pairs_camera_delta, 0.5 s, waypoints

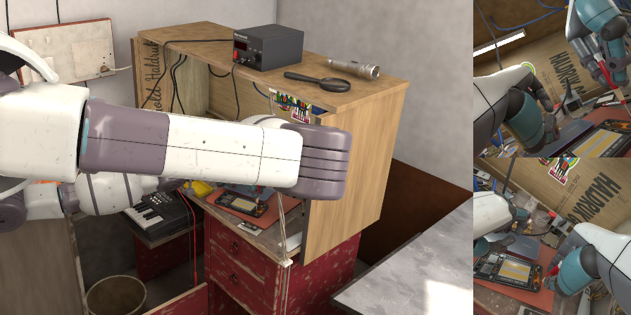R 64 96 1377, 0 85 53, 67 -39 63, 0, tips 21 44 153, 25 70 155, 9 56 79. L 22 63 1495, 69 46 56, -56 83 0, 0, tips 24 -45 133, 27 -72 135, 9 -54 93. Base. Camera 1592, 3 -88 -47

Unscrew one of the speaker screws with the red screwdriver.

R: position x=+2 y=-2 z=+1 rotation rx=+1.0 ry=-25.4 rz=-12.5 thumb thumb_x=+2 thumb_y=+13 thumb_z=-4 index index_x=+2 index_y=-14 index_z=-5 middle middle_x=+0 middle_y=+0 middle_z=+0 | L: position x=+0 y=+1 z=+0 thumb thumb_x=+0 thumb_y=+0 thumb_z=+0 index index_x=+0 index_y=+0 index_z=+0 middle middle_x=+0 middle_y=+0 middle_z=-1 | base forward=+0 left=+0 turn_left=+0.0
